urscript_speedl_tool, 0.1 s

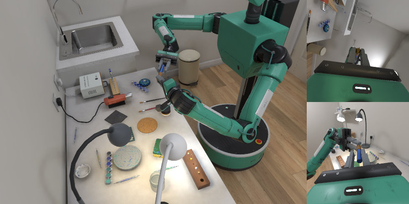R -3 609 898, -27 11 -96, -96 -12 26, 23. L -20 617 831, -47 4 88, -18 -98 -5, 16. Base. Camera 1697, -5 67 74, 100 8 0

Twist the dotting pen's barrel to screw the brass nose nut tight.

speedl(in_tool([0.002, -0.003, -0.001, 0.04, 0.00, -2.08]), a=5) # right
rq_move(202) # right
speedl(in_tool([0.000, 0.000, 0.000, 0.00, 0.00, 0.00]), a=5) # left
rq_move(255) # left
set_base([0.000, 0.000, 0.00])
